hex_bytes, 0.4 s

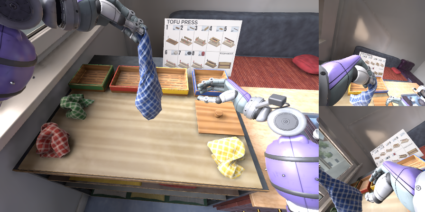R 139 318 327, -93 30 20, 19 -6 98, 35, tips 15 22 124, 21 72 125, 4 72 125, -13 72 122. L -46 139 357, 85 53 0, -3 5 -100, 0, tips 14 -46 125, 21 -52 126, 2 -54 128, -13 -47 122. Base. Head 0 50. Camera 540, 0 77 64, 100 0 0

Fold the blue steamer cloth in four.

800800800800800800A3E8008008008008008008008008008008008007D583B7A96B483BA8EFEC800800800800800800800800800800800800800800800800800
